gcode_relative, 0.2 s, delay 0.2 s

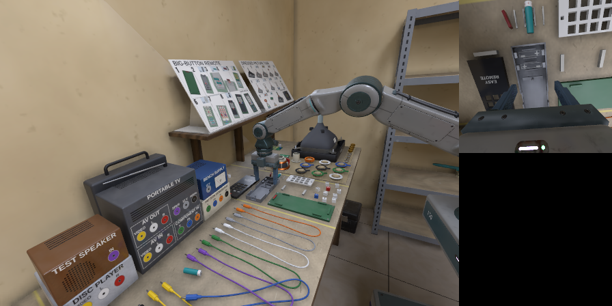R 715 -109 49, -1 0 -100, -98 18 1, 78. Base. Camera 465 689 479, 44 -84 -33, -90 -43 -9

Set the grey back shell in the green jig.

G91 G1 X0.1 Y0.7 Z-0.6
